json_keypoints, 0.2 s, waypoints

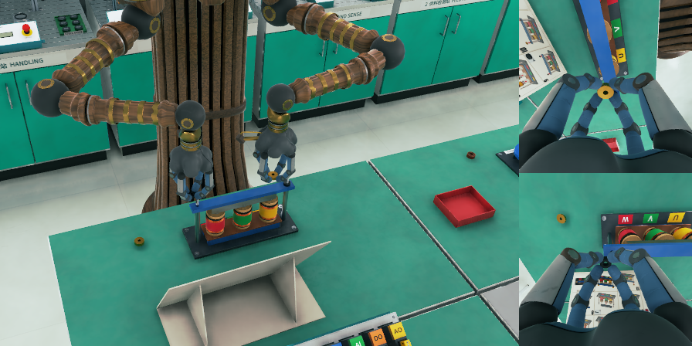R 620 -194 232, 0 0 -100, 66 75 0, 19, tips 0 -19 178, 19 0 178, 0 20 178, -19 0 178. L 609 67 239, 1 -1 -100, -81 -58 -1, 25, tips 0 23 178, 22 0 178, 0 -22 178, -22 1 178. Base. Camera 1941 -467 1478, -71 26 -65, 30 95 6
{"right": {"points": [620.4, -193.9, 351.8, 607.2, -208.8, 231.9, 633.2, -179.5, 231.8], "thumb": [0.0, -19.0, 178.1], "index": [19.5, -0.5, 178.4], "middle": [0.1, 19.7, 178.4], "ring": [-19.4, -0.1, 177.9]}, "left": {"points": [607.5, 68.3, 359.4, 590.6, 54.3, 239.3, 627.4, 80.6, 239.5], "thumb": [0.0, 22.8, 177.7], "index": [22.5, 0.0, 177.6], "middle": [-0.5, -22.0, 177.9], "ring": [-22.4, 0.6, 177.7]}, "base": [0.0, 0.0, 0.000]}

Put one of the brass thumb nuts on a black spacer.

{"right": {"points": [622.0, -178.2, 347.8, 614.3, -187.7, 227.9, 629.6, -169.5, 227.8], "thumb": [0.0, -17.5, 177.6], "index": [16.3, -1.0, 176.6], "middle": [0.0, 17.0, 176.9], "ring": [-18.4, -1.0, 176.9]}, "left": {"points": [598.3, 109.4, 349.9, 586.9, 99.1, 230.0, 610.2, 118.3, 229.9], "thumb": [0.0, 12.8, 172.7], "index": [7.1, -0.3, 169.7], "middle": [-1.7, -7.0, 169.9], "ring": [-6.9, 0.2, 169.8]}}
